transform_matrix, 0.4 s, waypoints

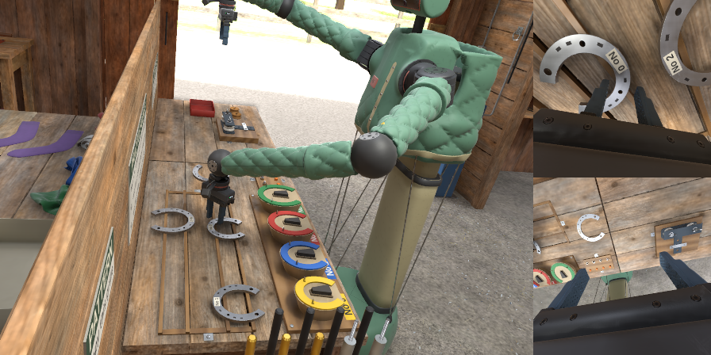R 755 -270 1370, 0 0 -100, 0 -100 0, 110. L 794 308 875, 0 0 -100, 67 -74 0, 40. Base. Camera 977 1530 1664, -24 -86 -44, -97 19 15
right matrix: 1.000 0.000 -0.003 0.755 0.000 -1.000 -0.002 -0.270 -0.003 0.002 -1.000 1.370; gripper: 0.110
left matrix: 0.739 0.674 0.001 0.794 0.674 -0.739 0.000 0.308 0.001 0.001 -1.000 0.875; gripper: 0.040
base: 0.000 0.000 0.000

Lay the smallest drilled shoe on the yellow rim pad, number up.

right matrix: 1.000 0.000 -0.001 0.756 0.000 -1.000 -0.002 -0.270 -0.001 0.002 -1.000 1.370
left matrix: 0.733 0.680 0.000 0.794 0.680 -0.733 0.001 0.308 0.001 -0.001 -1.000 0.863
